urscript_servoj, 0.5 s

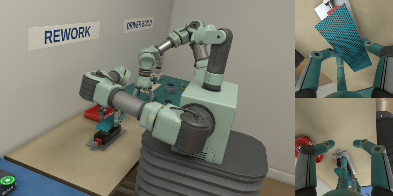R joints -27 131 14 125 -85 65 79, 373 -350 133, 0 0 -100, -59 81 0, 51, tips 0 -33 147, 29 16 147, -29 17 147. L joints 96 -8 -96 85 -118 100 62, 432 -146 82, 5 0 -100, 100 0 5, 40, tips 0 52 146, 7 -15 141, -5 -15 140. Torso joints 291. Base. Camera -19 985 689, 24 -90 -35, -94 -31 14
servoj([-0.4754, 2.2922, 0.2379, 2.1842, -1.4917, 1.1283, 1.3861]) # right
rq_move(164) # right
set_thumb([0.000, -0.033, 0.147]) # right
set_index([0.029, 0.016, 0.147]) # right
set_middle([-0.029, 0.017, 0.147]) # right
servoj([1.6725, -0.1450, -1.6831, 1.4765, -2.0544, 1.7482, 1.0754]) # left
rq_move(183) # left
set_thumb([0.000, 0.052, 0.146]) # left
set_index([0.007, -0.015, 0.141]) # left
set_middle([-0.005, -0.015, 0.140]) # left
set_torso([0.291])
set_base([0.000, 0.000, 0.0000])

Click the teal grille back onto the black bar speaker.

set_index([0.028, 0.016, 0.147]) # right
set_middle([-0.029, 0.016, 0.147]) # right
servoj([1.6405, -0.1043, -1.6755, 1.5204, -2.0610, 1.6932, 1.0246]) # left
rq_move(209) # left
set_thumb([0.000, 0.021, 0.140]) # left
set_index([-0.002, 0.002, 0.133]) # left
set_middle([0.003, 0.002, 0.132]) # left
set_base([0.000, 0.000, -0.0005])
